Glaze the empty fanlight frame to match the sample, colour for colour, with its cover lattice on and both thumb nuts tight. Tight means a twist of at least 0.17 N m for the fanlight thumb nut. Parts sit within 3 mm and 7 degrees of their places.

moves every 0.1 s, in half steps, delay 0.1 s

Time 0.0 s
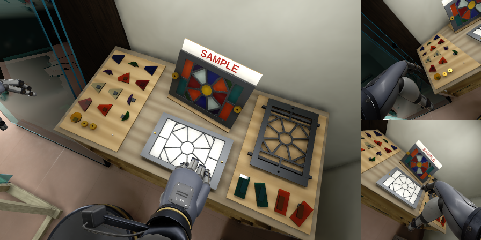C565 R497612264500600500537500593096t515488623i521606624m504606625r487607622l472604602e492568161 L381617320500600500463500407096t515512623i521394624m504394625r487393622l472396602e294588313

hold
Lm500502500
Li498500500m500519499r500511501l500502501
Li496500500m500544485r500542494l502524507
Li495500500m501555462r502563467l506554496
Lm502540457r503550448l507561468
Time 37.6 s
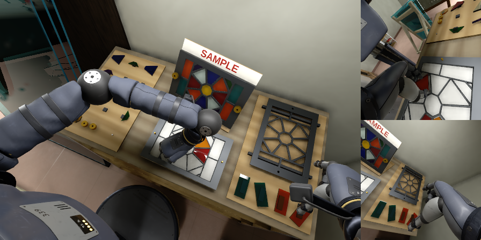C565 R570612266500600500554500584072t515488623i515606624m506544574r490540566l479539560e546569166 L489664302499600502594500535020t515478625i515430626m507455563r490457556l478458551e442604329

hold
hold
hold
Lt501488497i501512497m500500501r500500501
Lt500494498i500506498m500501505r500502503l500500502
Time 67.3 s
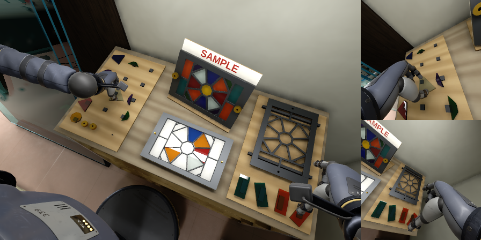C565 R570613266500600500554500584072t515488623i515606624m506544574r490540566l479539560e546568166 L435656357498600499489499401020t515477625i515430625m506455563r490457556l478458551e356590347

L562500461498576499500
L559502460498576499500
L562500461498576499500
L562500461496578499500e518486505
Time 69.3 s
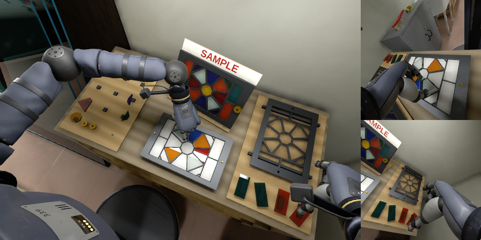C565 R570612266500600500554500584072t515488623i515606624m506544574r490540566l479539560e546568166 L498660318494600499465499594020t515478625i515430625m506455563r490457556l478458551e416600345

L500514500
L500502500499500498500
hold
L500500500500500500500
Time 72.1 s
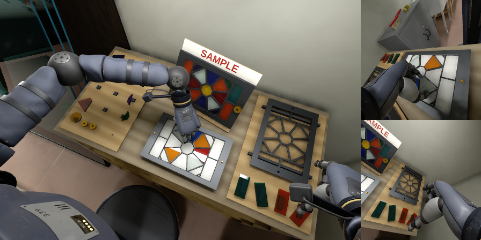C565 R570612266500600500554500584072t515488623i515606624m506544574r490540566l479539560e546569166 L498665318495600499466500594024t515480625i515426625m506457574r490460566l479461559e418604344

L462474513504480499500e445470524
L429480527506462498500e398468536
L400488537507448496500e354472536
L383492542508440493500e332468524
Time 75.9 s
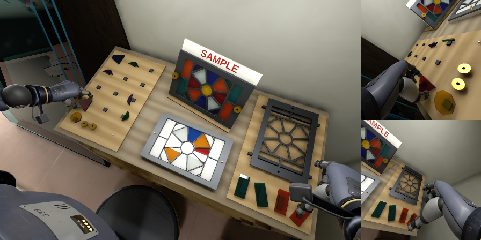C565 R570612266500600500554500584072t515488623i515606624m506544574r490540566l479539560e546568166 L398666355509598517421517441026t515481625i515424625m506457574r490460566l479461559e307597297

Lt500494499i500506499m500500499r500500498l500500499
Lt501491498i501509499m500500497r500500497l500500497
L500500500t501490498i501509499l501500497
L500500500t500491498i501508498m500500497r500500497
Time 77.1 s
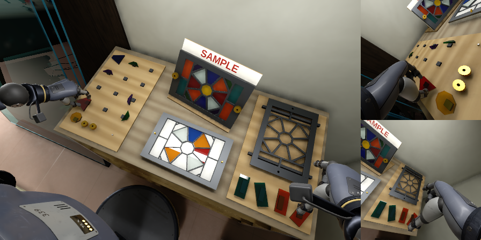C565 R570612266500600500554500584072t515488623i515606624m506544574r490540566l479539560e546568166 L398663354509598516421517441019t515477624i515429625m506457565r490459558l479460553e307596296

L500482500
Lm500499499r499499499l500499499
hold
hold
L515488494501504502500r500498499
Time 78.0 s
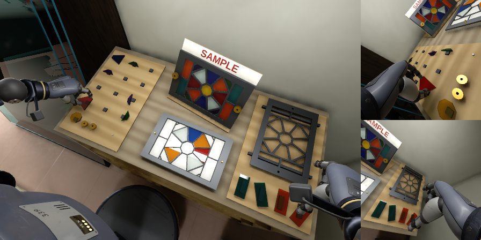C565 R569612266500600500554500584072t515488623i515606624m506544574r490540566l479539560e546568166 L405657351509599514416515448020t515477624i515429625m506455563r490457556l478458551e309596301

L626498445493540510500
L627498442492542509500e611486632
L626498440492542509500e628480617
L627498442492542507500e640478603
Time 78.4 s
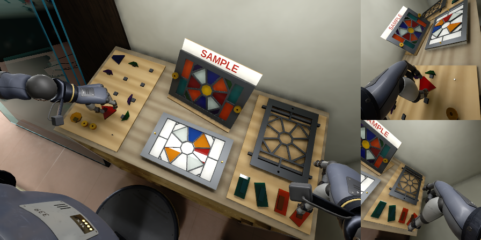C565 R570612266500600500554500584072t515488623i515606624m506544574r490540566l479539560e546568166 L431656339504600507404506474020t515477624i515429625m506455563r490457556l478458551e327594329

L629500442492542507500e650484586
L629500442491544505500e661482566
L629500442489544505500
L625502443488542503500
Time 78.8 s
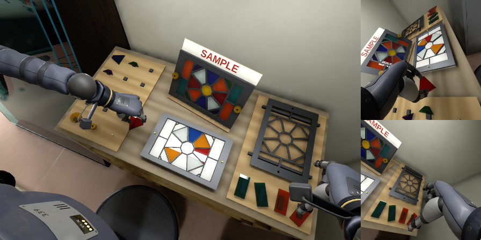C565 R570612266500600500554500584072t515488623i515606624m506544574r490540566l479539560e546568166 L459656326499600500400499506020t515477624i515429625m506455563r490457556l478458551e360589348

L617506445490538501500
L603508453490534501500
L581514464492528500500
L548524480496516499500
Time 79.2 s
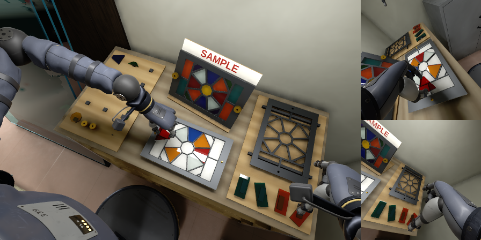C565 R570612266500600500554500584072t515488623i515606624m506544574r490540566l479539560e546568166 L484657315495600493406498535020t515477624i515429625m506455563r490457556l478458551e391591352

L519532492
L504522499499500498500
hold
hold
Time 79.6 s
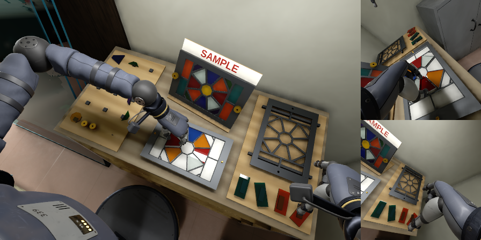C565 R570612266500600500554500584072t515488623i515606624m506544574r490540566l479539560e546568166 L491663312494599491409498542020t515477624i515429625m506455563r490457556l478458551e399597351

hold
L500504500
L498510501
L498512501
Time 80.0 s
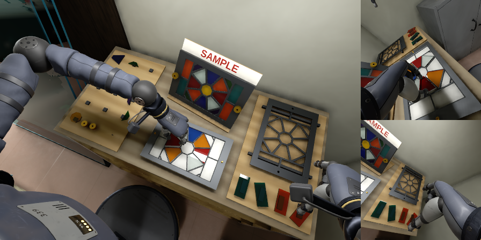C565 R570612266500600500554500584072t515488623i515606624m506544574r490540566l479539560e546568166 L491663312494599491409499541020t515477624i515429625m506455563r490457556l478458551e399597351

L501510502
L500506500
L500504500
hold
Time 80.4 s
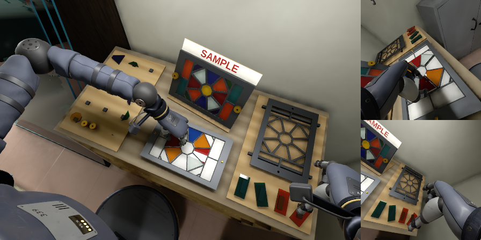C565 R570612266500600500554500584072t515488623i515606624m506544574r490540566l479539560e546568166 L491665312494599491409499541020t515477624i515429625m506455563r490457556l478458551e399598351

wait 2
Lt500490498i501509498r500500501l500500501
Lt500496499i500504499m500501505r500501502
Lt500502500i500499500m500501508r500501505l501502505
Lt500504500i500497500m500499507r500502505l501503508
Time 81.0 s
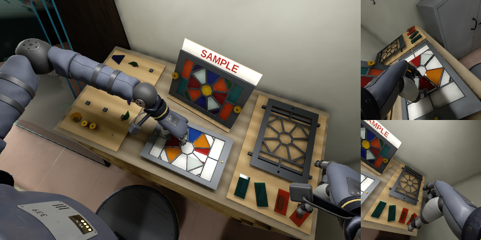C565 R570612266500600500554500584072t515488623i515606624m506544574r490540566l479539560e546568166 L491666312494599491409499541020t515477624i515429625m506455564r490457557l478458551e399599351

Lt500505500i500496500m500500506r500501504
Lt500503500m500500502
L500498500i500499500m500501503r500500502
L500494500r500500502
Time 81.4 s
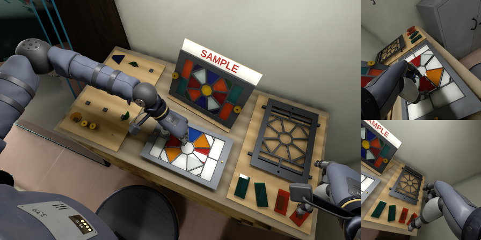C565 R570612266500600500554500584072t515488623i515606624m506544574r490540566l479539560e546568166 L491666312495599491409499541025t515481624i515425625m506456573r490459562l478461559e399598351

L492486500r500500502
L478476504r500500502
L452474514502498499500
L415480523502496499500r500501501
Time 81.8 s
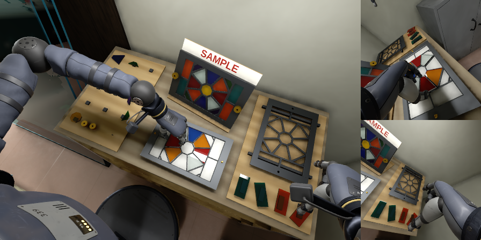C565 R570612266500600500554500584072t515488623i515606624m506544574r490540566l479539560e546568166 L489663312495599491409499541026t515481624i515425625m506456574r490459565l478461559e396597351

L384488532503496497500r500501501e380482502
L369494536503496497500e357486489
L364498535502494499500e351494475
L364500535502494501500e353496460
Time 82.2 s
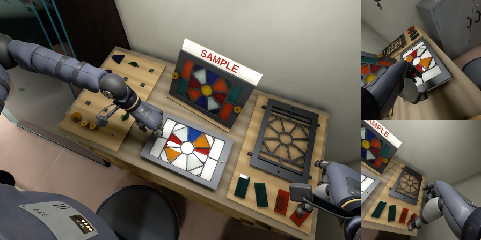C565 R570612266500600500554500584072t515488623i515606624m506544574r490540566l479539560e546568166 L467660319497600494408500538025t515481624i515425625m506456574r490460566l479461559e372594351

L364502535504494501500e350500442
L364500535504494499500e355502424
L363500536502494499500e365500410
L363500536502496499500
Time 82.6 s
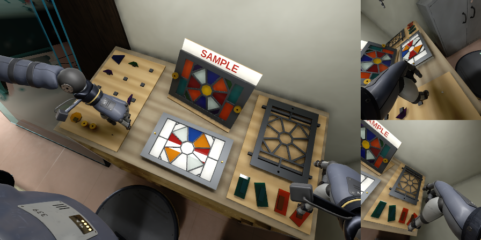C565 R570612266500600500554500584072t515488623i515606624m506544574r490540566l479539560e546568166 L438659326498600496406500533025t515481624i515425625m506456574r490460566l479461559e339593338

L367502537504496499500
L371504536502494501500
L380504533502494501500
L398506528502496499500
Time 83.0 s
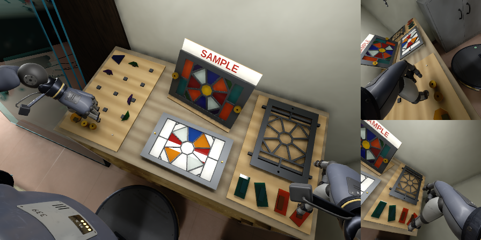C565 R569612266500600500554500584072t515488623i515606624m506544574r490540566l479539560e546568166 L409660333500600499404500529025t515481624i515425625m506456574r490460566l479461559e316593315

L425512522
L454520515
L479520508501498502500
L492512502
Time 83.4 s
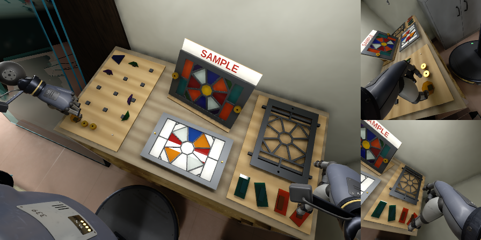C565 R569612266500600500554500584072t515488623i515606624m506544574r490540566l479539560e546568166 L392662338501600500404501527025t515481624i515425625m506456574r490460566l479461559e309593302

hold
hold
hold
L501506502t500503500i500498500
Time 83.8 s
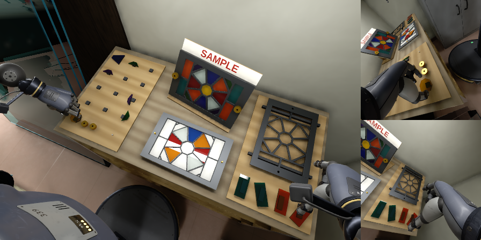C565 R570612266500600500554500584072t515488623i515606624m506544574r490540566l479539560e546568166 L391664338500600500404500527025t515481624i515425625m506456574r490460566l479461559e309592302

L501514502
L501516502t500502500
L500512500
hold
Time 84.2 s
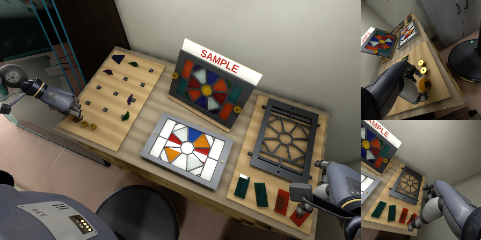C565 R570612266500600500554500584072t515488623i515606624m506544574r490540566l479539560e546568166 L391666338500600500404500527029t515484624i515423625m506456574r490460566l479461559e309592303

hold
L500500500
Le501506498
hold
hold
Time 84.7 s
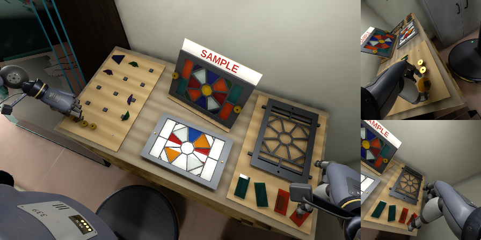C565 R570612266500600500554500584072t515488623i515606624m506544574r490540566l479539560e546568166 L391667338500600500404500527029t515484624i515423625m506456574r490460566l479461559e310593303

Lt500496500i500504500
Lt500495500i500505500
Lt500495500
Lt500496500i500504500
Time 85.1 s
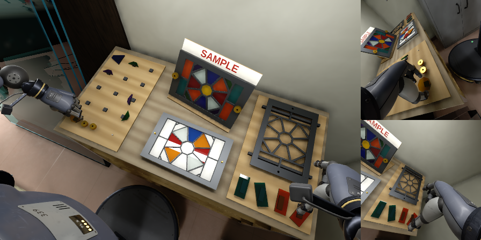C565 R570612266500600500554500584072t515488623i515606624m506544574r490540566l479539560e546568166 L391667338500600500404500527024t515481624i515426625m506456574r490460566l479461559e309593303

Lt500497500i500504500
Lt500497500i500504500
Lt500496500i500499500
Lt500496500i500499500
Lt500496500
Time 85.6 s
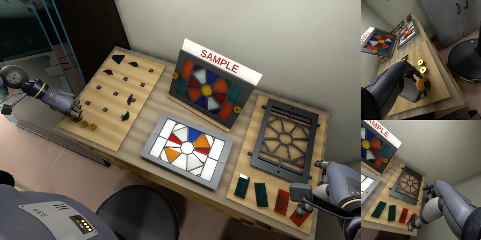C565 R570612266500600500554500584072t515488623i515606624m506544574r490540566l479539560e546568166 L391666338500600500404500527019t515477624i515430625m506456574r490460566l479461559e309593303

Lt500496500
Lt500496500
Lt500495500
hold
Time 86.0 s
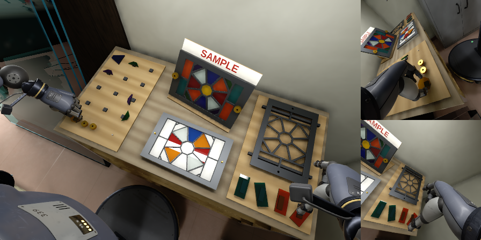C565 R570612266500600500554500584072t515488623i515606624m506544574r490540566l479539560e546568166 L391666338500600500404500527015t515473624i515428625m506456574r490460566l479461559e309593303

Lt500498499i500503499
Lt501493498i501508499m500500498r500500498l500499499
Lt501488496i501512497m500500497r500500497l501500497
Lt501488497i501511498m500500497l501499497
Lm500500497r500500497
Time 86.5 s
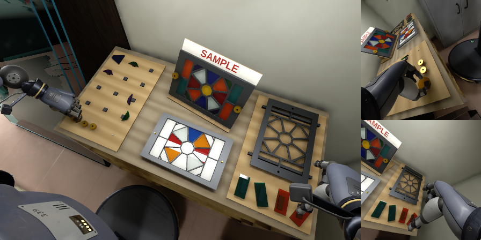C565 R570612266500600500554500584072t515488623i515606624m506544574r490540566l479539560e546568166 L391666338500600500404500527013t515471624i516431625m507456573r490460564l479461558e309593303

L500500500m500500497r500500497l501499498
L500498500m500500497l500500498
Lm500500497r500500497l500500498
L500496500
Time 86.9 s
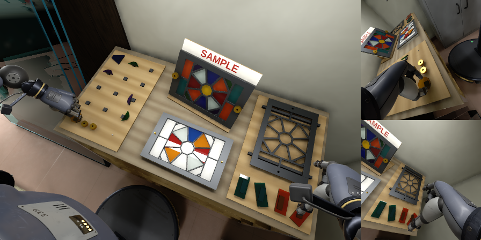C565 R570612266500600500554500584072t515488623i515606624m506544574r490540566l479539560e546568166 L391666338500600500404500527013t515471624i515431625m507456569r490460561l479460555e309593303

L500494500m500500497r500499497l500499498
L500488500
L500484500m500500497l500499498
L500478500r500499498
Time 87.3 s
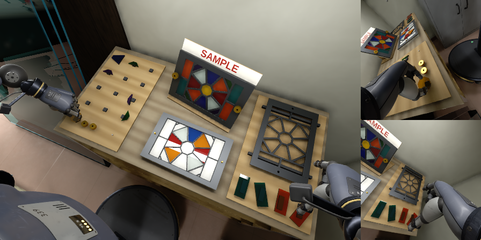C565 R570612266500600500554500584072t515488623i515606624m506544574r490540566l479539560e546568166 L391665338500600500404500527013t515471624i515431625m507456565r490459558l479459553e309593302

L500474500
L500482500m500499499r499499499l500499499
hold
hold
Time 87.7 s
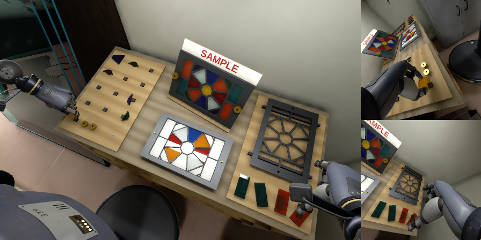C565 R570612266500600500554500584072t515488623i515606624m506544574r490540566l479539560e546568166 L391660338500600500404500527013t515471624i515431625m507456563r490458556l478459551e309593301

hold
L512486497
L527470492
L555462482500502500500
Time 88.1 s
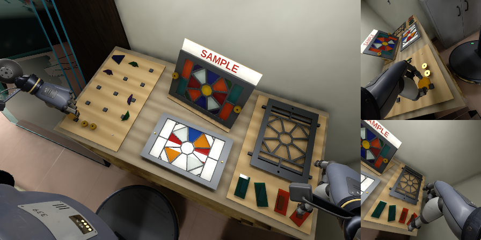C565 R569612266500600500554500584072t515488623i515606624m506544574r490540566l479539560e546568166 L393658338500600500404500526013t515471624i515431625m507455563r490458556l478458551e309593301

L583464476498504501500
L604466470498504501500
L615468466498504501500
L620474463498504501500e578494602
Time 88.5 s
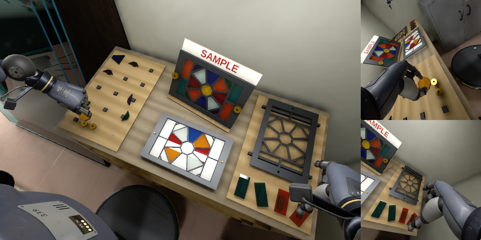C565 R570612266500600500554500584072t515488623i515606624m506544574r490540566l479539560e546568166 L411651333499600499404500529013t515471624i515431625m507455563r490458556l478458551e315593313

Re500496500 L620480463500504500500e594486602
L620486463499504498500e607482594
L621490465499504498500
L623496464498504501500
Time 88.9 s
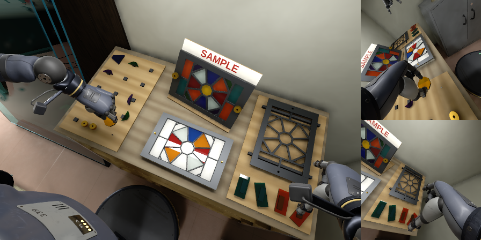C565 R569612266500600500554500584072t515488623i515606624m506544574r490540566l479539560e546567166 L438647325499600498405499532013t515471624i515431625m507455563r490458556l478458551e334591335

L623502464498504501500
L625508464499504498500
L623512464499504498500e641498534
L621520465498504499500e639502520
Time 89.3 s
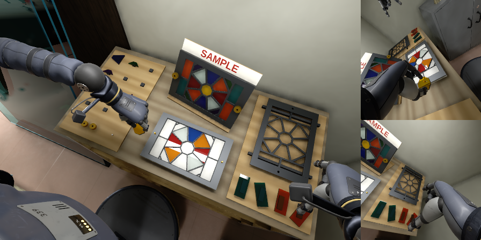C565 R570612266500600500554500584072t515488623i515606624m506544574r490540566l479539560e546567166 L465647317498600497407499536013t515471624i515431625m507455563r490458556l478458551e364589349

L619526465498504499500e633510507
L613532467499504498500e624520497
L604534472499504498500e611520488
Re502500499 L585536477e591524484
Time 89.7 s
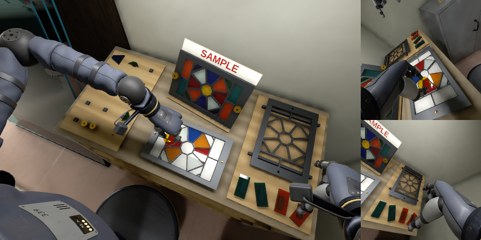C565 R570612266500600500554500584072t515488623i515606624m506544574r490540566l479539560e546568166 L490653309498600496408500539013t515471624i515431625m507455563r490458556l478458551e393591352

L566538483
L538536493
L513536500
L499522504
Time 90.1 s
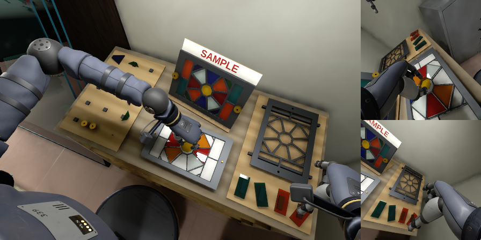C565 R570612266500600500554500584072t515488623i515606624m506544574r490540566l479539560e546568166 L502661306498600495408500540013t515471624i515431625m507455563r490458556l478458551e409596348

L497508503500502500500
hold
hold
L502506499
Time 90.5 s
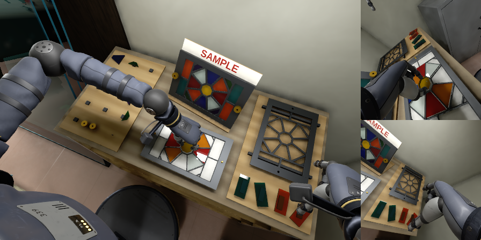C565 R570612266500600500554500584072t515488623i515606624m506544574r490540566l479539560e546568166 L502663306498600495409500540013t515471624i515431625m507455563r490458556l478458551e409598348

L500510500
L500512500
L500510500
L500508500
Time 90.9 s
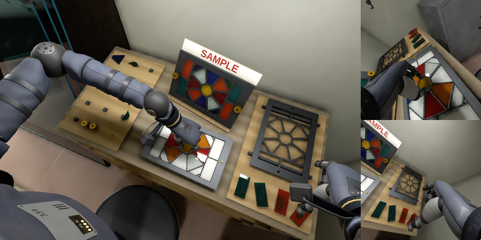C565 R570612266500600500554500584072t515488623i515606624m506544574r490540566l479539560e546568166 L502665306498600495409500540013t515471624i515431625m507455563r490458556l478458551e409599348

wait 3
Lt501490497i501510497m500500501r500499500l500501501
Lt500496499i500506499m500501505r500501504l501502502
Lt500504500i500501500m500502508r500502508l501501505
Lt500506500i500498500m500500506r500501506l501501505
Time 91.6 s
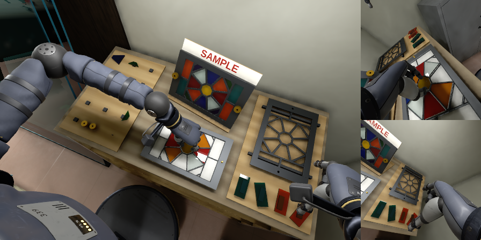C565 R570612266500600500554500584072t515488623i515606624m506544574r490540566l479539560e546568166 L502665306498600495409500540013t515471624i515431625m507455565r490458557l478459552e409600348

Lt500506500m500500502r500500503l500501503
Lm500500502r500500502l500500502
L500498500t500501500m500500502r500500502l500500502
L500494500r500500502
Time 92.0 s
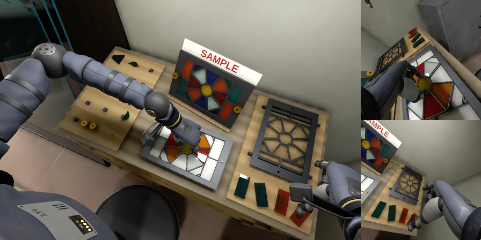C565 R570612266500600500554500584072t515488623i515606624m506544574r490540566l479539560e546568166 L502665306498600495409500540020t515477624i515429625m507456570r490459563l478460557e409600348

L495486504500496500500m500500502r500500502
L487478512502492499500l501500501
L470476532502484499500m499500502
L446480557500472500500l500501501e430470518
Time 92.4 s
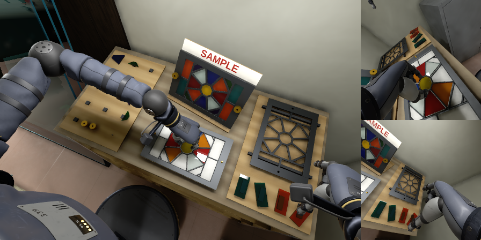C565 R570612266500600500554500584072t515488623i515606624m506544574r490540566l479539560e546568166 L501663307498600496407500538020t515477624i515429625m507457573r490460566l478460558e407598349

Re500502500 L425488578501462502500m500500501l500501501e405474517
L414492590502456501500e393482512
L409496595502452501500
L409498595502452501500
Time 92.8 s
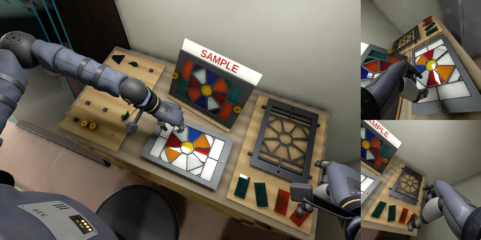C565 R570612266500600500554500584072t515488623i515606624m506544574r490540566l479539560e546568166 L486660323499600497401499512020t515477624i515429625m506457574r490460566l478461560e388593352

L409500595501452502500
L409502595501452502500
L409500595502452501500e408496477
L411500595502452501500e417492474
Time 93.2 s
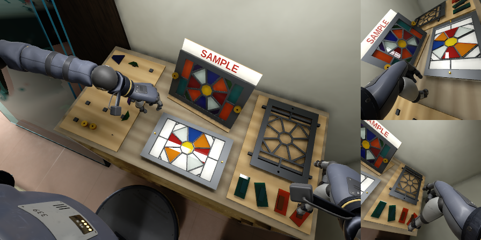C565 R570612266500600500554500584072t515488623i515606624m506544574r490540566l479539560e546568166 L466659343500600497403499476020t515477624i515429625m506457574r490460566l478461560e365594349

L411500595502452501500e425494472
L409502595503452503500
L410500597502452501500
L411500595502452501500
